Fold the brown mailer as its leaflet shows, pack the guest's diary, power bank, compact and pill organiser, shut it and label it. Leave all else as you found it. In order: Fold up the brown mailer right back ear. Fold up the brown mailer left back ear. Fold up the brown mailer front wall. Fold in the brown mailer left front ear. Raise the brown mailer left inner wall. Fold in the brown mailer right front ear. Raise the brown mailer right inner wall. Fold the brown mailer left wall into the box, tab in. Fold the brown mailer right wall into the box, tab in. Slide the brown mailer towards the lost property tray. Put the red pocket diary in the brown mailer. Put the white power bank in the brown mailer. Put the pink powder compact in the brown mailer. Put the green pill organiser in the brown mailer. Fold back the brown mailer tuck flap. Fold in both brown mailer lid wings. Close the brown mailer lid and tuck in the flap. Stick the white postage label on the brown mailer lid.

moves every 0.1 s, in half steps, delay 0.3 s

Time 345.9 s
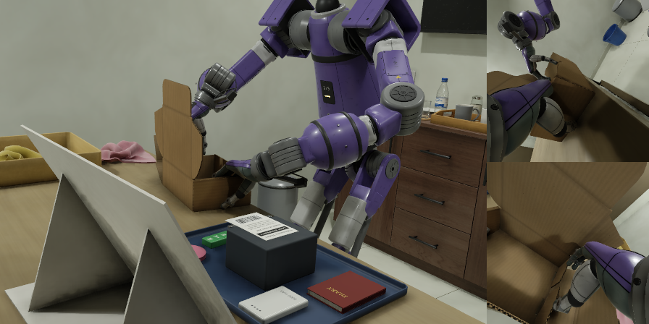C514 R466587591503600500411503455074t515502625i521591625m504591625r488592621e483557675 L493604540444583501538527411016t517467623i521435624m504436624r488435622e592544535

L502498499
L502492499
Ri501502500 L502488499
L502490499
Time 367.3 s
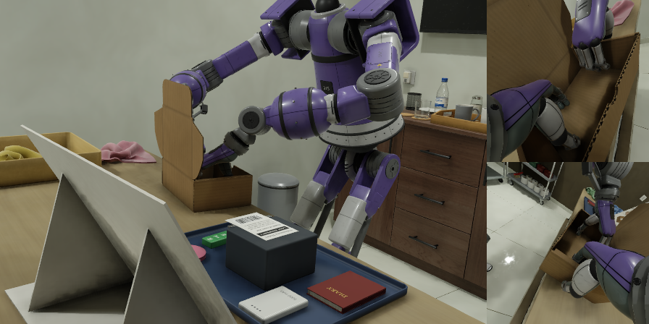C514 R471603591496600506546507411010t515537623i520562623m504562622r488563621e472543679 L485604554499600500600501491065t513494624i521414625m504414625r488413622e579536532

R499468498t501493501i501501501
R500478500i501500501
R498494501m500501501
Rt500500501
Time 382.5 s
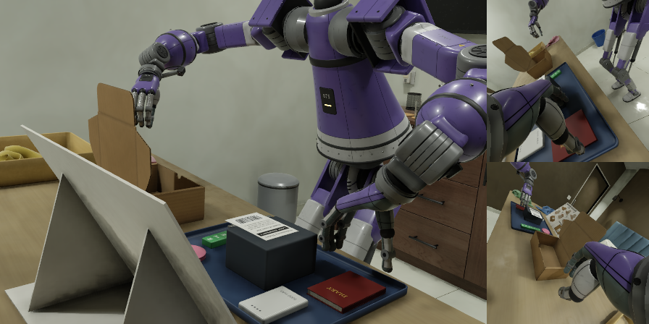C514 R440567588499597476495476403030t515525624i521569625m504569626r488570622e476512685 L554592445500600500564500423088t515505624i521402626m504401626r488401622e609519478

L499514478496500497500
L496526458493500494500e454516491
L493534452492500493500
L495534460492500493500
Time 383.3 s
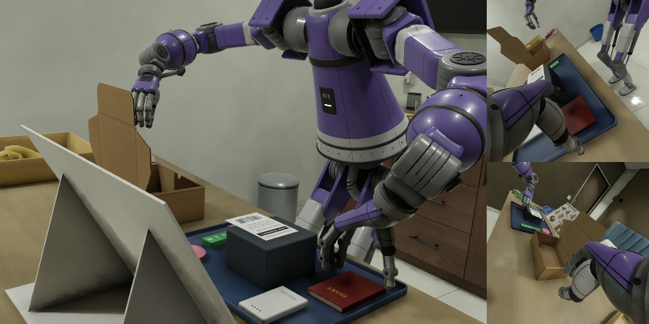C514 R440567587499597476495476403030t515525624i521569625m504569626r488570622e476512685 L553598437504600495564494423088t515505624i521402626m504402626r488401622e599523476

hold
hold
hold
hold
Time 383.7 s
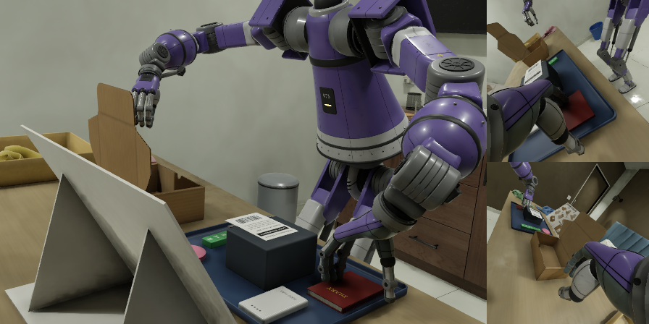C514 R440567588499597476495476403030t515525624i521569625m504569626r488570622e476512685 L553601436504600495564494423088t515505624i521402626m505402625r488401622e596526476

Lm498500502
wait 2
L504510503
L507510510
L509510515
L511510519m500498501
L512510521m501497501
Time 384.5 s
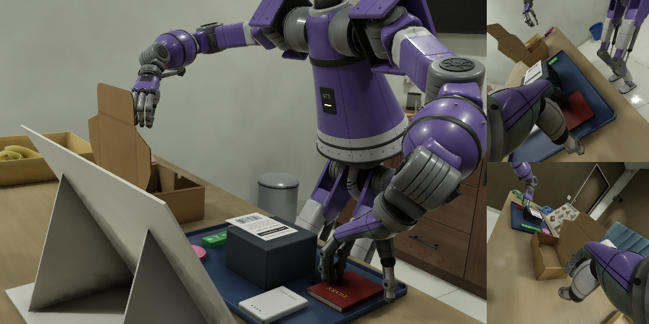C514 R440567588499597476495476403030t515525624i521569625m504569626r488570622e476512685 L553601436503600495564494423088t515505624i521402626m504402625r488401622e596525476

L513510518m502496501
L509506515
L506502508m503496501
L504494503m503497501
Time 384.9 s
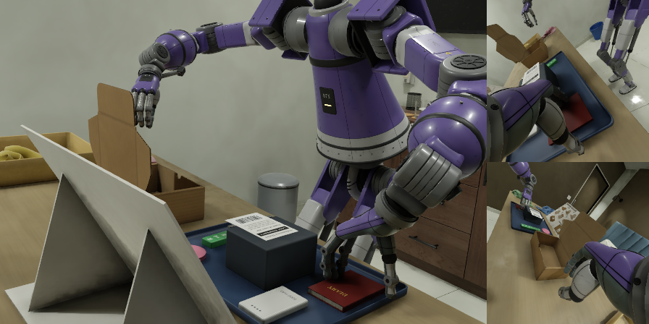C514 R440567588499597476495476403030t515525624i521569625m504569626r488570622e476512685 L554601440503600495564494424087t515505624i521402626m501404625r488401622e602524477

L502486504
L496478511503500501500m501500500
L491474519507500506500m499502499
L490476522508500507500
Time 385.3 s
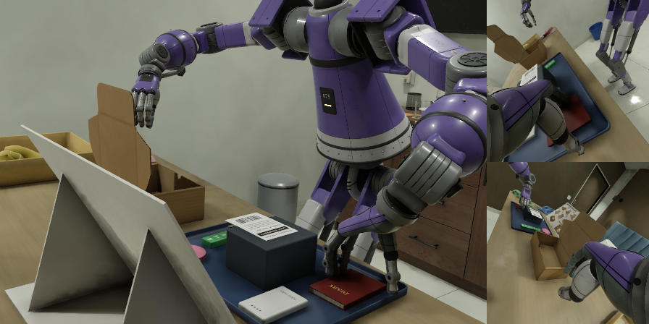C514 R440567588499597476495476403030t515525624i521569625m504569626r488570622e476512685 L556600441504600495564493424089t515505624i521402626m504400626r488401622e605523477

L491480519507500506500
L494488511
hold
hold
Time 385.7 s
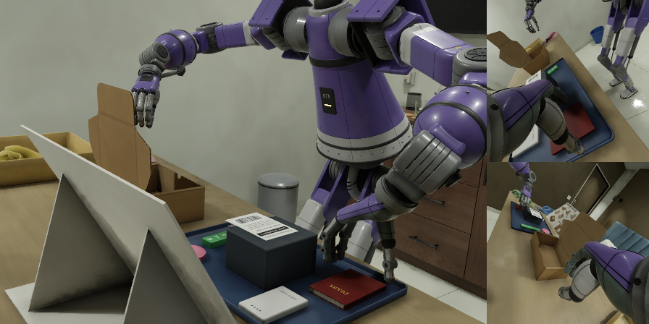C514 R440567588499597476495476403030t515525624i521569625m504569626r488570622e476512685 L554596445501600498564498423088t515505624i521402626m504401626r488401622e608520478

hold
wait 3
L498516496t500497501r500501500
L497532495501498502500t500492501i500503500m500502500
L496538495t500498500i500501500m500501500
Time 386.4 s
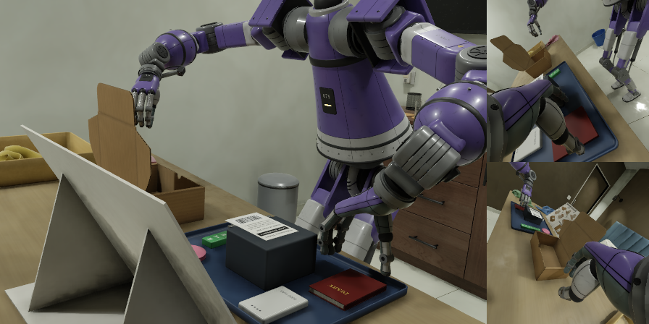C514 R440567588499597476495476403030t515525624i521569625m504569626r488570622e476512685 L553594446500600500564500423088t515505624i521402626m504401625r488401622e608520478

L498534496t500494501i500503501m500502500
L499530498t500504499i500499500m501500500
L500528500m500499500
L501518502m500499500
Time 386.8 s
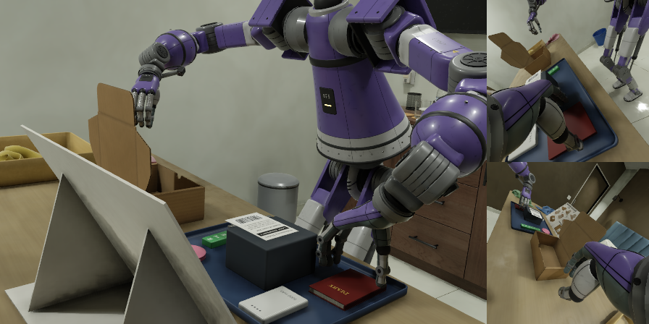C514 R440567587499597476495476403030t515525624i521569625m504569626r488570622e476512685 L553600445499600501565501424082t515500625i521403626m504403625r488402622e606523478

hold
hold
Lm500501500
Lt500494500i500504500m500506500r500506500
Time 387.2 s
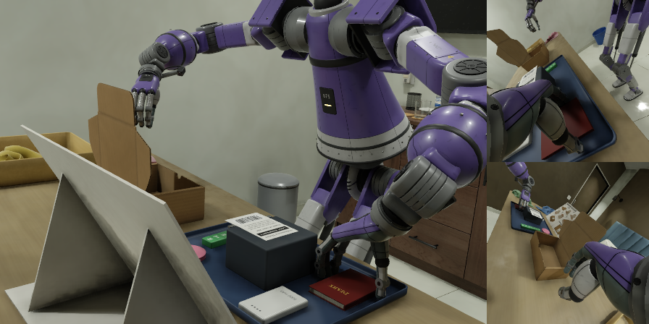C514 R440567588499597476495476403030t515525624i521569625m504569626r488570622e476512685 L553604445499600500565501424086t515503624i521403626m504402625r488402622e603526478

Lt500488500i500510500m500511500r500511500
L501500497t500494500i500510499m500511500r500511500
Li500499499m500505500r500505500
Lt500493500i500499500m500499500r500501500
Lt500482500i500503501m501500500
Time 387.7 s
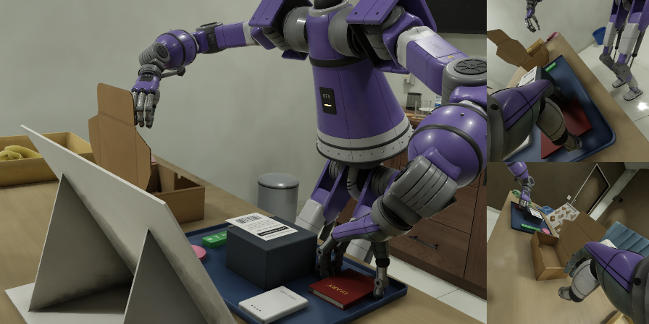C514 R440567588499597476495476403030t515525624i521569625m504569626r488570622e476512685 L553604445499600500565501424073t515497624i521409626m504409625r488410622e603526478

Lt500474499i500511501m500503500r500502500
Li500512501m500507500
Lt500477498i500514500m500509499
hold
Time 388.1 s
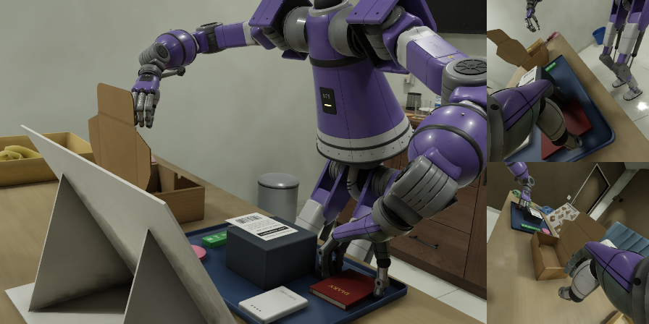C514 R440567588499597476495476403030t515525624i521569625m504569626r488570622e476512685 L553604445499600500565501424072t516495624i521408625m504409625r488409621e603526478

hold
Lt499476498i499512500m500508500
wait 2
L500466500
L500430500
L498400501
L493398508500496500500e534448497
L468422530500486500500e534454502
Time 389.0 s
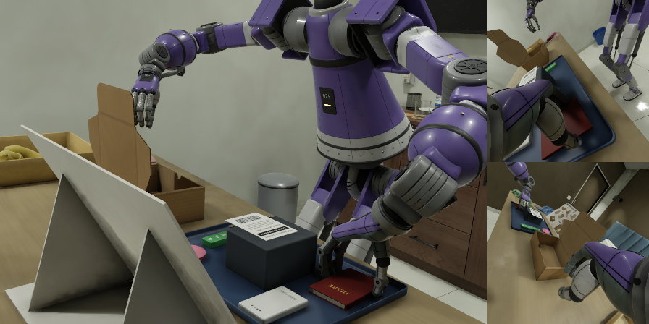C514 R440567587499597476495476403030t515525624i521569625m504569626r488570622e476512685 L553602445500600500565501424071t515495624i521409625m504409625r487410621e604525478

L440456557502476499500
L423482576502470499500
L417494578501468502500
L414500580501468502500
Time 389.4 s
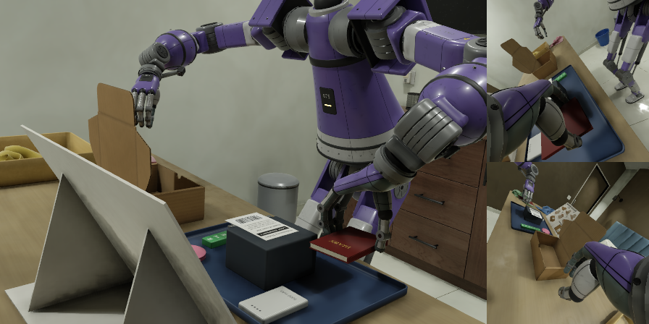C514 R440567588499597476495476403030t515525624i521569625m504569626r488570622e476512685 L550583447500600499568500427071t515495624i521409625m504409625r487410621e612515478

L416500579501468502500
L416500579501466502500
L416500579501466502500
L414500580501466502500e462516489
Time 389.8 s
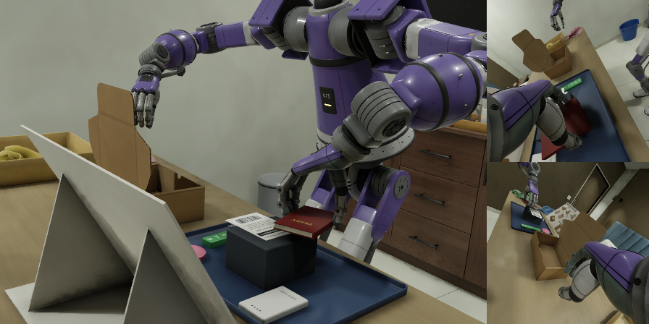C514 R440567588499597476495476403030t515525624i521569625m504569626r488570622e476512685 L534581463500600500582500443071t515495624i521409625m504409625r487410621e614513479

L416500579501468502500
L415498582501468502500
L415498582500466500500
L416500579500466500500
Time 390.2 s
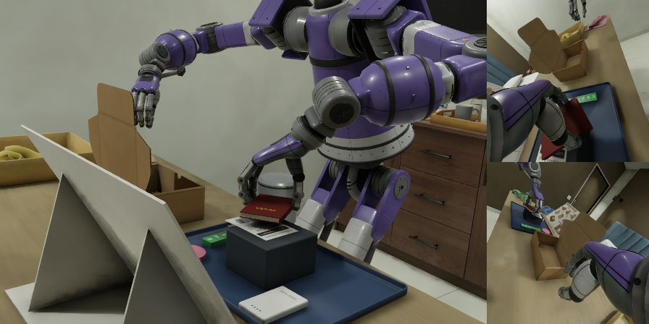C514 R440567588499597476495476403030t515525624i521569625m504569626r488570622e476512685 L517581479500600500593500464071t515495624i521409625m504409625r487410621e609516477

L417500577501466502500
L417498577499466503500
L416498579498466501500
L416498579500468500500
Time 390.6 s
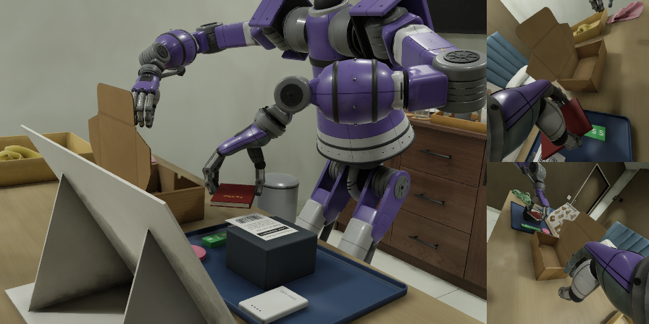C514 R440567588499597476495476403030t515525624i521569625m504569626r488570622e476512685 L499581496501600501599500487071t515495624i521409625m504409625r487410621e595523476

L417500578500468500500e384540541
L417500578500466500500e382534551
L416500581498466501500e381528562
L416500581498466501500
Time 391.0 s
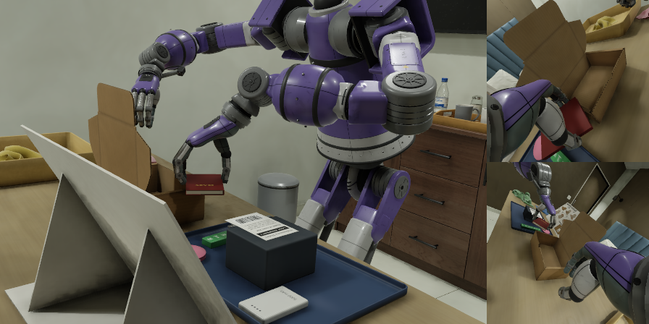C514 R440567588499597476495476403030t515525624i521569625m504569626r488570622e476512685 L482581512500600501600500510071t515495624i521409625m504409625r487410621e574534480

L417498578498468501500
L416500579500468500500
L421500577500468500500
L433500564500474500500e423492585
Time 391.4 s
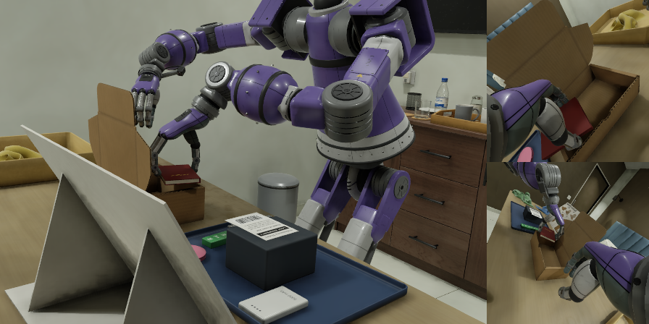C514 R440567588499597476495476403030t515525624i521569625m504569626r488570622e476512685 L464580528500600500594500533071t515495624i520409625m504409625r487410621e550540492

L449500551498480501500e443486566
L469500528498488501500
hold
L499500498
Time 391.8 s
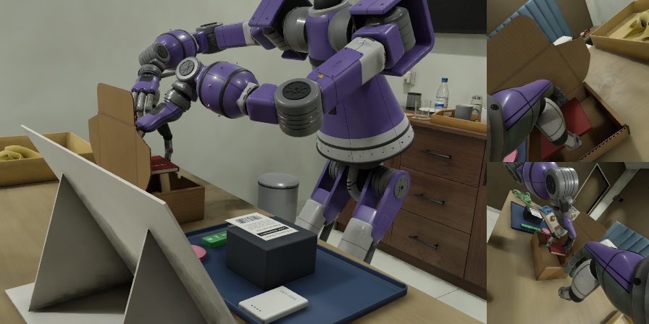C514 R440567588499597476495476403030t515525624i521569625m504569626r488570622e476512685 L448580544500600501585499553071t515495624i521409625m504409625r487410621e530541511

hold
hold
hold
hold
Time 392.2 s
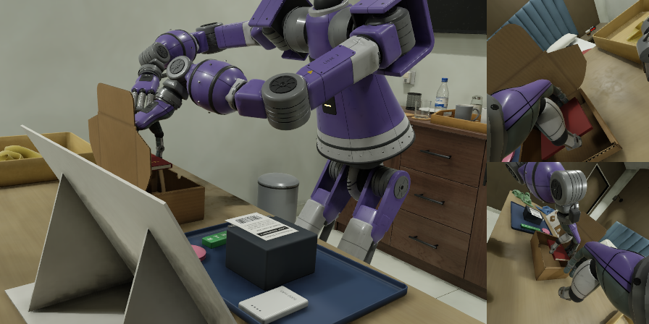C514 R440567587499597476495476403030t515525624i521569625m504569626r488570622e476512685 L444580547500600500582500558071t515495624i521409625m504409625r487410621e526540516

L492536493500504500500t498476498i501512500r501504500
L488572488500506500500
L490596489
L496594495500502500500
L498578501t501476498
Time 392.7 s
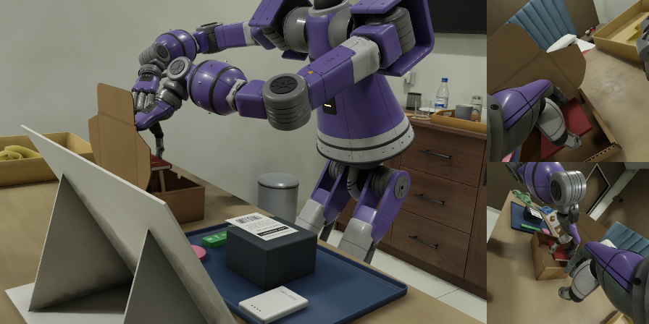C514 R440567588499597476495476403030t515525624i521569625m504569626r488570622e476512685 L444582547500600500582500557071t515495624i521410625m504409625r487410621e526540516

L501556502t501482499i499509500m500506499r500503500e504512514
L500528500t500494500i500503500m500502500r500501500e502502504
Lt499500500i500499500m500499500r500499500
Lt499501500m500498500r500498500
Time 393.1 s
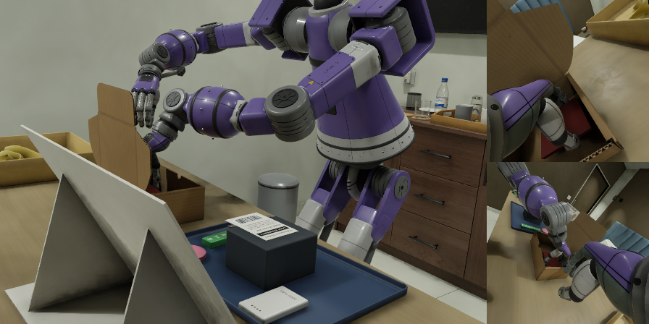C514 R440567588499597476495476403030t515525624i521569625m504569626r488570622e476512685 L442601546500600500583499555071t514495624i522410625m504409625r488409621e529547520

Lt500501500i500498500m500497500r500498500
Lt500501500i500497500m500497500r500497500
Lt500506500i500494500m500493500r500494500
Lt501506500m500491500r500495500
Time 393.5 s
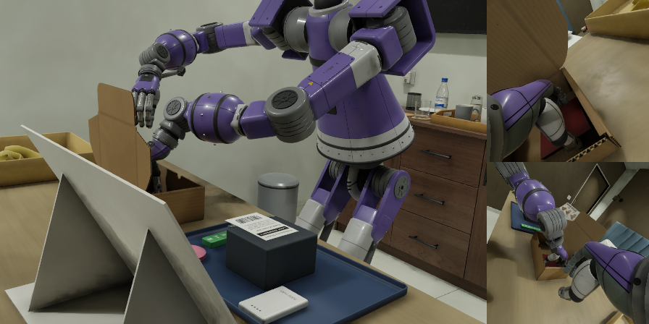C514 R440567588499597476495476403030t515525624i521569625m504569626r488570622e476512685 L442604546500600500583500555075t514498624i521408625m504409625r488408621e529547521

Li500498500m500491500
Lt501501500
hold
hold
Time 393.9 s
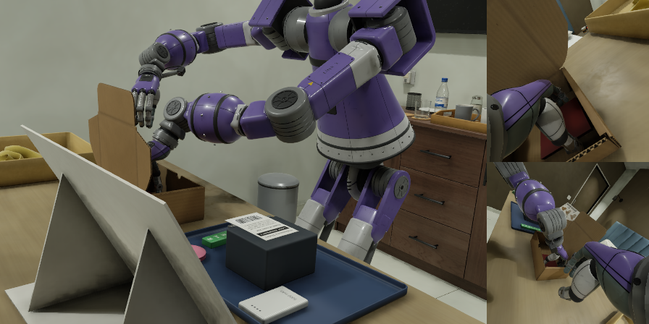C514 R440567588499597476495476403030t515525624i521569625m504569626r488570622e476512685 L442604546500600500583500555087t514504624i521402625m504401625r488402622e529547521

Lm500499501
Lm500500501
hold
Lm500501500
hold
L500496500m500502500
L503468501
L504432503m500502500
L505404502m500503500
L512400497500498500500t500496500i500503500m500502500r500503500
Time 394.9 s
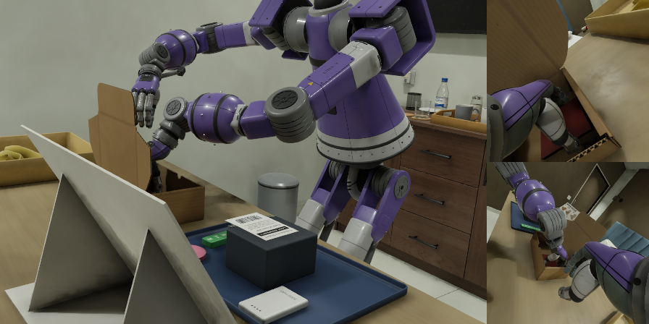C514 R440567588499597476495476403030t515525624i521569625m504569626r488570622e476512685 L442604546500600500583500555088t515504624i521403625m504399625r488402621e529547521

L531420468500490500500i500504500m500505500r500504500e508474456
L552454436499480498500t500496501i500502500m500501500
L563482413499474498500t500489501i499505501m500504500
L568496409501474497500t500499500i500501500m500502500
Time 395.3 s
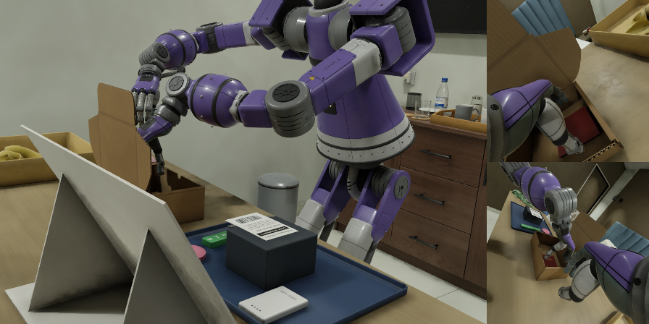C514 R440567588499597476495476403030t515525624i521569625m504569626r488570622e476512685 L444587546499600500583501556085t515503624i521404625m504402625r488403621e528543516

L569500406501472497500e561506441
L568500409500472500500e561502445
L568502409500472500500i500499500e565500450
L569502411499472498500t500501500e565500454
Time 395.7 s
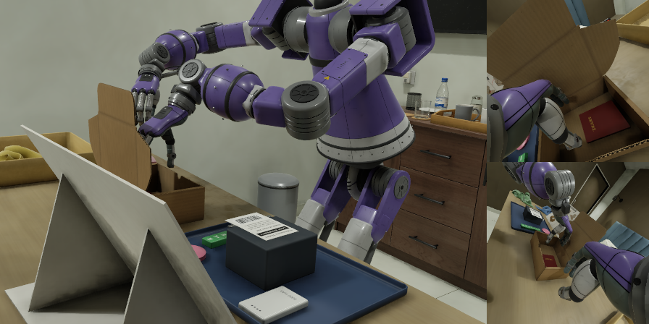C514 R440567587499597476495475403030t515525624i521569625m504569626r488570622e476512685 L456581530500600500573500568072t515495625i521409626m504406625r488406621e537543504

L570502408499472498500e566498458
L567502407499472498500e565496461
L564498406500470500500e562492467
L561500408499468498500e557490471
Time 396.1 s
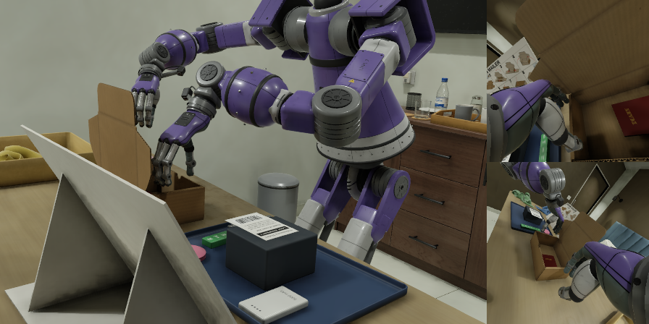C514 R440567588499597475495475403030t515525624i521569625m504569626r488570622e476512685 L470581511499600500558500581078t515499624i521407626m504406625r488406621e550543494

L558498407500464500500e551488476
L553500409500462500500e543490482
L547500412499460498500e533490485
L540500415499462498500
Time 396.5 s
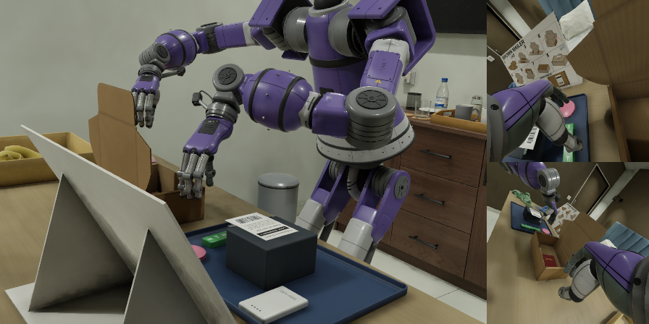C514 R440567588499597476495475403030t515525624i521569625m504569626r488570622e476512685 L483581492500600500539500592078t515500624i521407626m504406625r488406621e564542486

L539498418500462500500
L539498418500462500500
L538498420499462498500
L537500419499462498500
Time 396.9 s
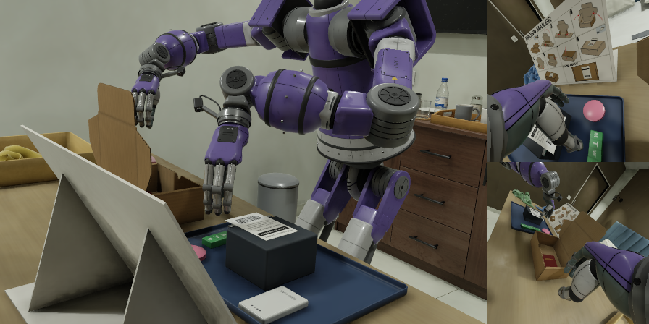C514 R440567588499597476495476403030t515525624i521569625m504569626r488570622e476512685 L493581474500600500513500599078t515500624i521407626m504406625r488406621e571540483

L538500420498462501500e506486493
L539498418498462501500e503484492
L539498418500462500500e497486493
L539500418500462500500e489488496
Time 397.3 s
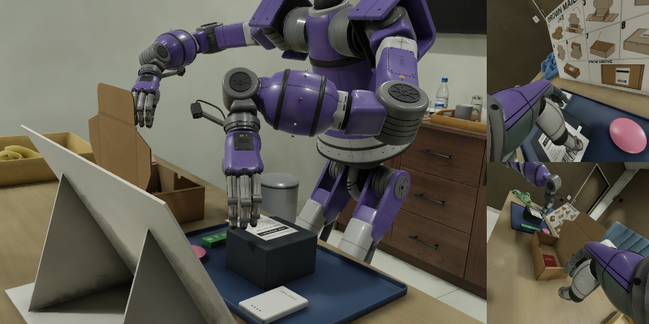C514 R440567588499597476495476403030t515525624i521569625m504569626r488570622e476512685 L501581457500600501485499599078t515500624i521407626m504406625r488406621e573538482

L538498420498462501500e486486498
L537496423497464499500e479484499
L533500434499468498500e477488498
L523500450500476500500e478488499
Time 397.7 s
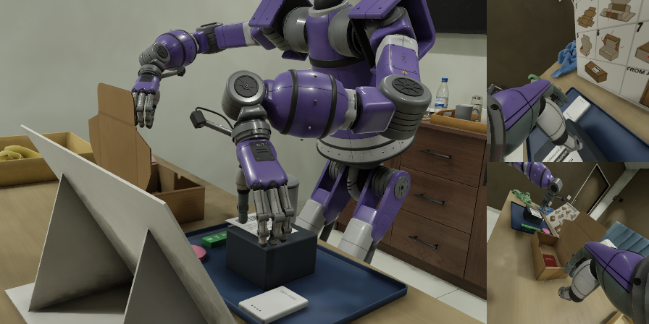C514 R440567588499597476495476403030t515525624i521569625m504569626r488570622e476512685 L510581440500600501459499591078t515500624i521407626m504406625r488406621e573535480

L513500472498486501500
L504498489
hold
hold
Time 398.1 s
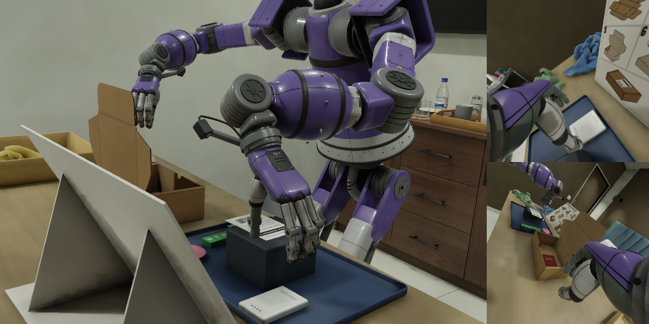C514 R440567588499597476495476403030t515525624i521569625m504569626r488570622e476512685 L516581426500600501439499579078t515500624i521407626m504406625r488406621e569532480

hold
hold
hold
L496534502
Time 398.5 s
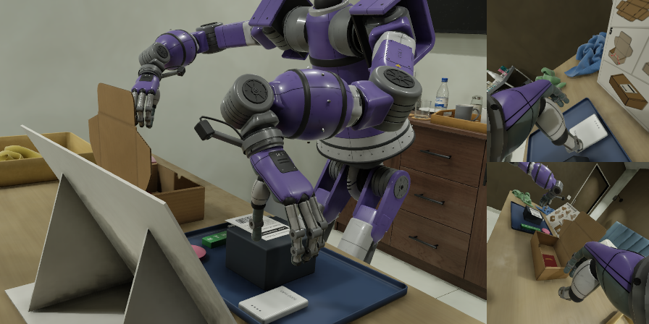C514 R440567588499597476495476403030t515525624i521569625m504569626r488570622e476512685 L517580424500600500437500578078t515500624i521407626m504406625r488406621e568532480

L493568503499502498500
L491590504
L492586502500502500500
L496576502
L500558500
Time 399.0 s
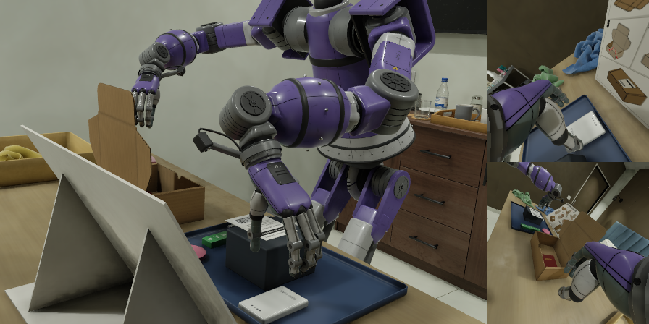C514 R440567588499597476495476403030t515525624i521569625m504569626r488570622e476512685 L516587425500600500438500578078t515500624i521407626m504406625r488406621e567534482

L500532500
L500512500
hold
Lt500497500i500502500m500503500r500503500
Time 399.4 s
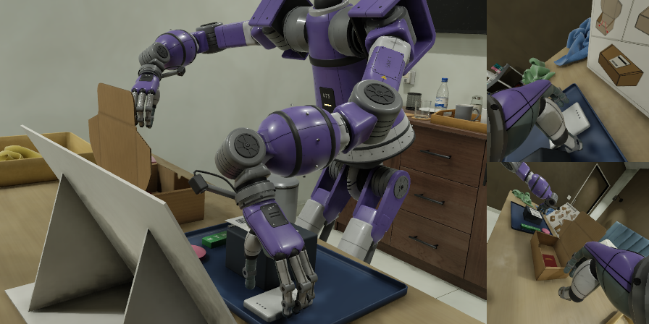C514 R440567588499597476495476403030t515525624i521569625m504569626r488570622e476512685 L515602425500600501439500579078t515500624i521407626m504406625r488406621e562539486

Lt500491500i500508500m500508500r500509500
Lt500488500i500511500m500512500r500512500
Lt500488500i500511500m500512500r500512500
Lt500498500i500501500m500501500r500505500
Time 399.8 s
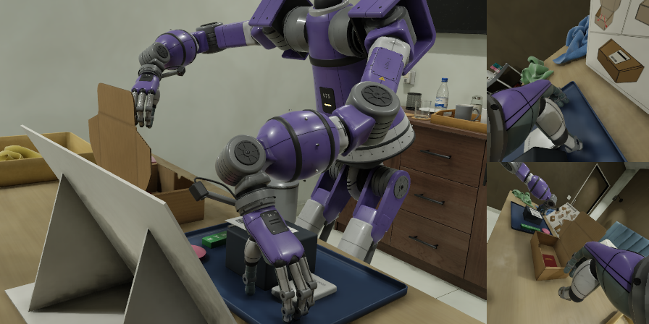C514 R440567588499597476495476403030t515525624i521569625m504569626r488570622e476512685 L515604425500600500439500579077t515499624i521407626m504407625r488407621e562540486

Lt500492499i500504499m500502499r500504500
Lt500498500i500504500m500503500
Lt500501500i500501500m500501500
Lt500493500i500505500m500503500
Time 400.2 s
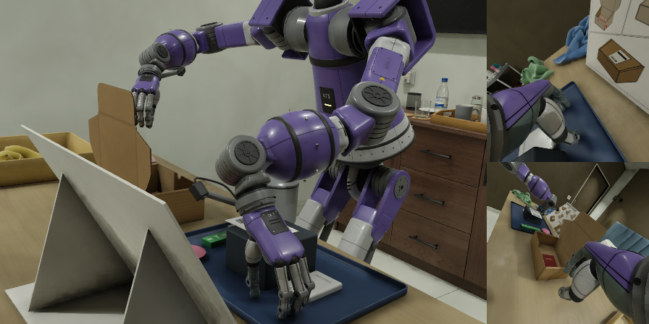C514 R440567588499597476495476403030t515525624i521569625m504569626r488570622e476512685 L515604425500600500439500579053t515487624i521419626m504419626r488420622e562540486

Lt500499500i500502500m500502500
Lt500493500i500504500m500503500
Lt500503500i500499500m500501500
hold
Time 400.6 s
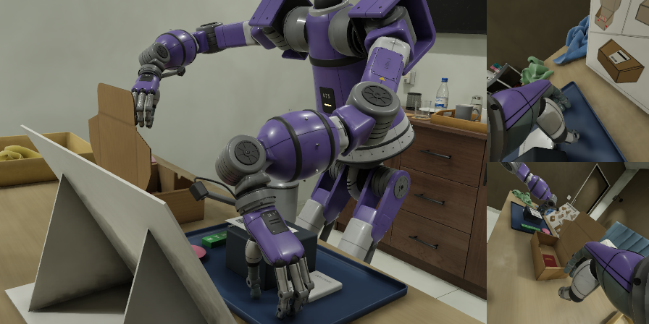C514 R440567588499597476495476403030t515525624i521569625m504569626r488570622e476512685 L515604425500600500439500579048t515484624i521422625m504421625r488422622e562540486

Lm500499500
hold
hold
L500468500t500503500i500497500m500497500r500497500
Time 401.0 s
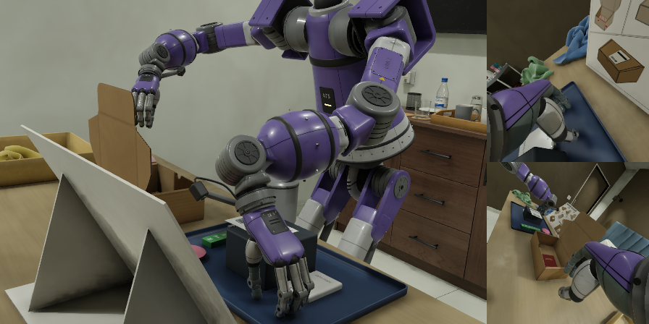C514 R440567588499597476495476403030t515525624i521569625m504569626r488570622e476512685 L515604425500600500439500579045t515483624i521423625m504423625r488422622e562540486

L498432501t500508500i500492500m500492500r500492500
L500406500t500513500i500487500m500487500r500487500e525468473
L501402502500504500500t500516500i500484500m500484500r500484500e525464473
L507426506500514500500t500517500i500483500m500483500r500484500
L511454510502526499500t500516499m500485500r500485500
